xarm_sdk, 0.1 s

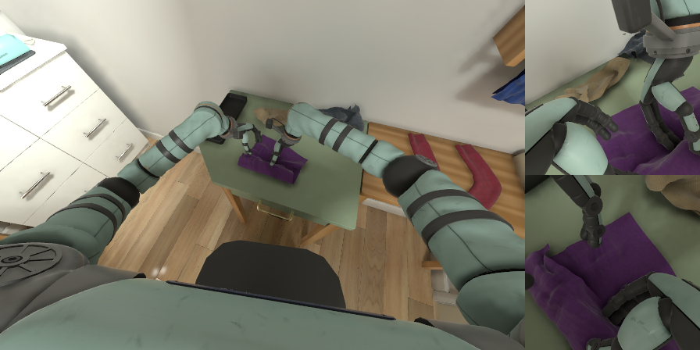R 479 29 788, -66 33 -68, 72 2 -69, 27, tips 13 16 104, 18 55 105, 3 57 105. L 510 97 835, -21 -37 -91, -94 32 9, 51, tips 13 -8 105, 18 -71 105, 3 -71 105. Base. Camera 138 10 1332, 46 8 -88, 13 -99 -2
right.set_servo_cartesian([479.4, 29.1, 787.9, -134.5, -14.4, 77.4])
right.set_gripper_position(287)
right.move_thumb(13.4, 16.3, 104.2)
right.move_index(17.7, 55.5, 104.7)
right.move_middle(3.2, 56.7, 104.8)
left.set_servo_cartesian([509.8, 97.0, 835.0, 174.6, -24.6, -106.3])
left.set_gripper_position(534)
left.move_thumb(12.7, -7.8, 104.6)
left.move_index(17.9, -71.1, 105.3)
left.move_middle(3.5, -71.0, 105.4)
base.move(0.0, 0.0, 0.0)

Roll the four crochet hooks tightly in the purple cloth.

right.set_servo_cartesian([479.7, 28.4, 788.1, -129.0, -14.2, 76.1])
right.set_gripper_position(233)
right.move_thumb(12.9, 19.8, 104.2)
right.move_index(17.7, 53.0, 104.7)
right.move_middle(3.1, 53.6, 105.0)
left.set_servo_cartesian([509.8, 97.1, 834.9, 174.6, -24.6, -106.3])
left.set_gripper_position(531)
left.move_thumb(12.7, -8.0, 104.6)
left.move_index(18.0, -71.2, 105.3)
left.move_middle(3.5, -70.8, 105.3)
